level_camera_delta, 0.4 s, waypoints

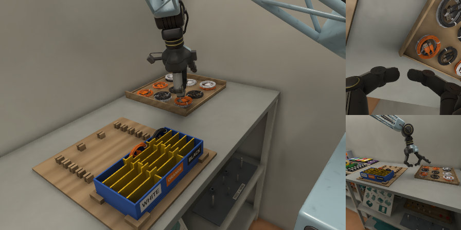R 18 365 833, 12 98 17, 18 -19 97, 13, tips 0 -19 158, 30 124 157, 0 17 160, -30 125 157. Base. Camera 1339, -3 49 87, 100 5 0

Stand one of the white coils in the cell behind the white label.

R546517627494552493501t500500499i500499501m500500500r500500500
